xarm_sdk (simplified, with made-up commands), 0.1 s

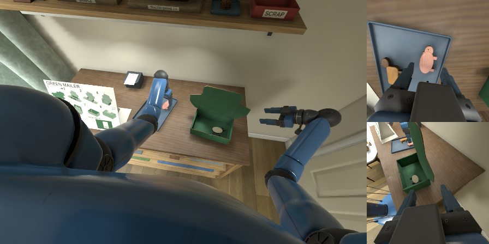R 590 -246 228, 20 75 -63, 97 -24 3, 64. L 616 339 61, 0 0 -100, -13 -99 0, 69. Base. Camera 93 22 833, 46 17 -87, 33 -94 0
right.set_servo_cartesian([590.3, -246.5, 227.6, 177.1, -50.6, 78.6])
right.set_gripper_position(581)
left.set_servo_cartesian([615.5, 338.6, 61.4, 179.7, 0.1, -7.4])
left.set_gripper_position(627)
base.move(0.0, 0.0, 0.0)

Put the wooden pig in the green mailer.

left.set_servo_cartesian([615.6, 338.5, 56.4, 179.7, 0.1, -7.2])
base.move(-0.2, -0.1, 0.0)
